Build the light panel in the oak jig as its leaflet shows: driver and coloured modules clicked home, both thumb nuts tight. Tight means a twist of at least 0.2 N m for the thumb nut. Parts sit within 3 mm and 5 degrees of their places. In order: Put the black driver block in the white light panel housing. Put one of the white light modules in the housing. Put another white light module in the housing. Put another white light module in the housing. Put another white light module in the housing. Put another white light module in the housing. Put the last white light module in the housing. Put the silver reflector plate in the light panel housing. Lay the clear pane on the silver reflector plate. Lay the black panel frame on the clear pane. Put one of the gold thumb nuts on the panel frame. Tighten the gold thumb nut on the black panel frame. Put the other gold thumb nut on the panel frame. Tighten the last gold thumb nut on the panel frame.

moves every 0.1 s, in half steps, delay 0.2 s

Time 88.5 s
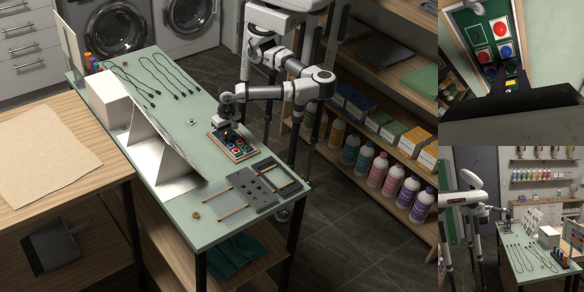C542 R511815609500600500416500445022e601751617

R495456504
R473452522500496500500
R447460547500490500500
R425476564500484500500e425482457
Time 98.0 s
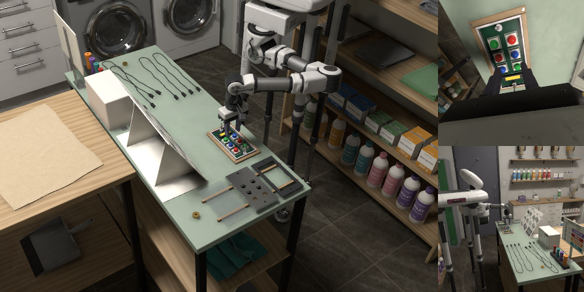C542 R518802603500600500417500445047e606748622

R525504378500500500540
R525504378500500500537
R524504376
R526506382498500501500
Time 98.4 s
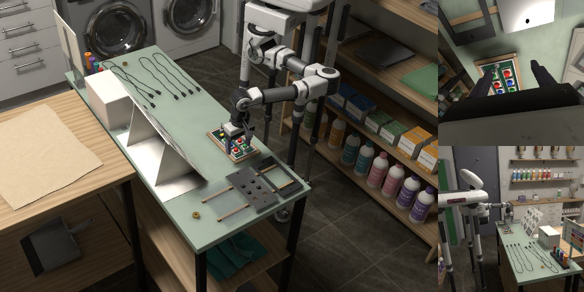C542 R523803579500600500417500445087e604749620

R524506391
R518510411
R511518438
R505520467
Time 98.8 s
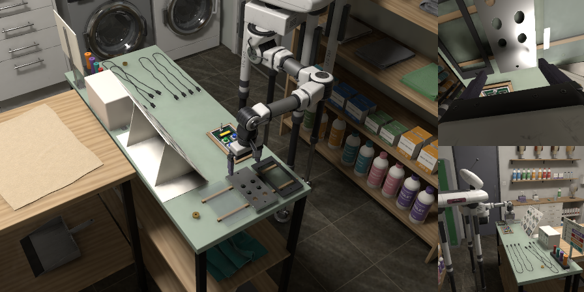C542 R529804556500600501417500445110e597750615

R502510487
hold
hold
hold
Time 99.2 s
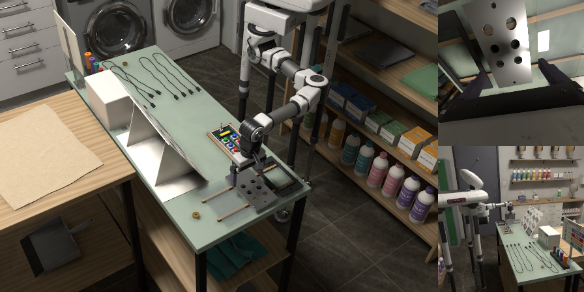C542 R530807547500600500417500445110e593752612

R502512501
R506526500
R506534500
R504534499
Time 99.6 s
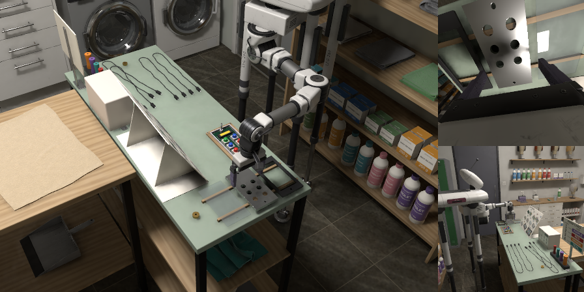C542 R530807547500600500417500445110e593752612

R502528499
R502522499
R502512499
hold
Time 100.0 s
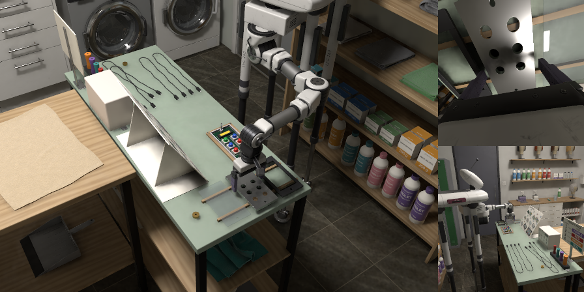C542 R531814547500600500417500445110e594755612

R500500500
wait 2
R500500500500500500460
R500500500500500500460
R500500500500500500460
hold
R500500500500500500460
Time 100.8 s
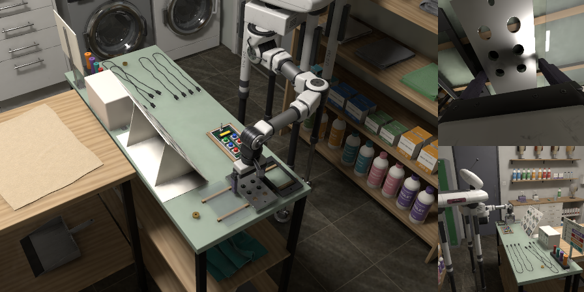C542 R531815547500600500417500445110e594756612

R500500500500500500490
R500490500500500500490
R501470502500500500490
R497450518
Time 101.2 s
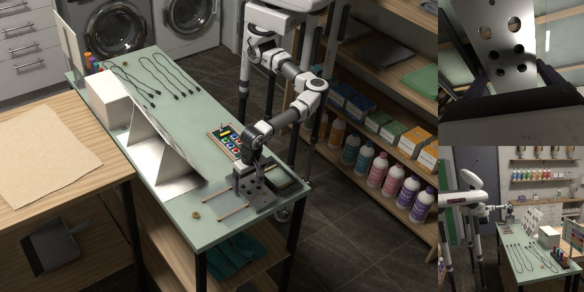C542 R531815547500600500417500445099e594756612

R489438549
R480448583
R472472612
R468492626e539498528
